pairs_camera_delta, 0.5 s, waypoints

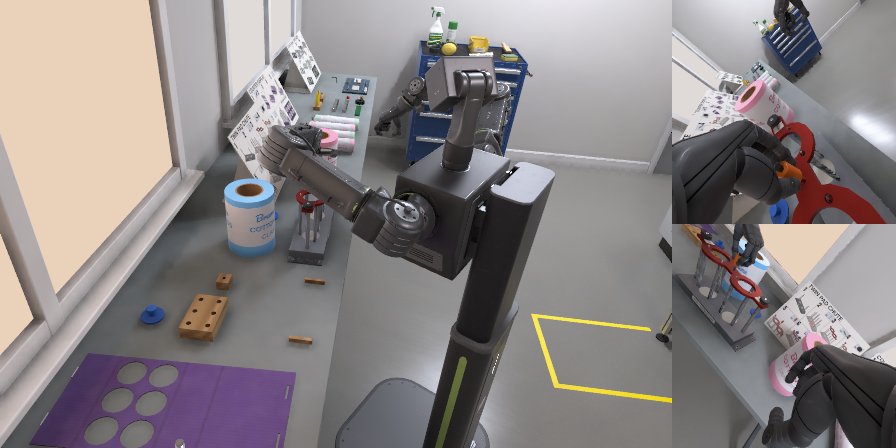R 186 -319 1771, -5 84 54, -100 -1 -8, 20, tips 14 16 91, 14 61 91, 5 36 62, -9 33 56, -18 33 50. L -65 -150 1544, -5 83 55, -11 54 -83, 11, tips 13 -27 104, 20 -50 106, 5 -51 105, -8 -36 47, -18 -35 43. Base. Camera 1735, 5 -84 -55

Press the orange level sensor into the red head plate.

R: position x=+0 y=+0 z=+0 grip=+1 thumb thumb_x=+0 thumb_y=-1 thumb_z=+0 index index_x=+0 index_y=+0 index_z=+0 middle middle_x=+0 middle_y=+0 middle_z=-1 ring ring_x=+0 ring_y=+1 ring_z=-1 little little_x=+0 little_y=+0 little_z=+0 | L: position x=+0 y=+3 z=+2 grip=-11 thumb thumb_x=+1 thumb_y=-14 thumb_z=-4 index index_x=-1 index_y=+10 index_z=-4 middle middle_x=+0 middle_y=+5 middle_z=-2 ring ring_x=+0 ring_y=+0 ring_z=+0 little little_x=+0 little_y=+0 little_z=+0 | base forward=+0 left=+0 turn_left=+0.0
